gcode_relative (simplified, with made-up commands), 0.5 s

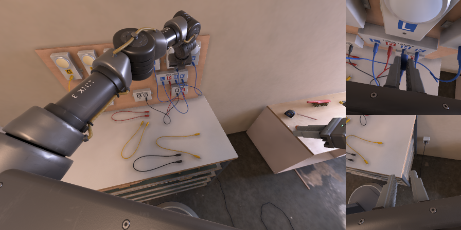R 486 -389 333, 44 48 -76, 74 -67 1, 25. L 792 138 348, 52 23 -82, 41 -91 0, 11. Base. Head 12 50. Camera 126 17 745, 63 14 -77, 21 -98 0

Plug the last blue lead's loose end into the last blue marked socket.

T2 G91 G1 X0.9 Y0.2 Z0.3 A0.0 B0.0 C0.0 S0.3
